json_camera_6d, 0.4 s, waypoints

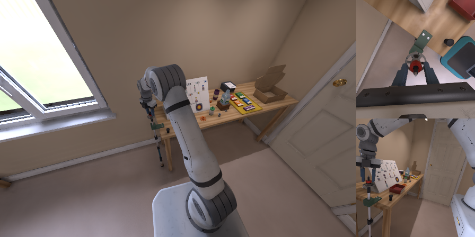R -199 -39 856, 0 69 72, 85 38 -37, 36. Camera 749, 0 -70 -71
{"arm": {"position": [-0.199, -0.039, 0.856], "rotation": [0.531, -0.609, 0.589, 0.847, 0.385, -0.366], "gripper": 0.036}}

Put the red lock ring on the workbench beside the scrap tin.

{"arm": {"position": [-0.199, -0.039, 0.856], "rotation": [0.995, -0.071, 0.076, 0.104, 0.714, -0.692], "gripper": 0.036}}
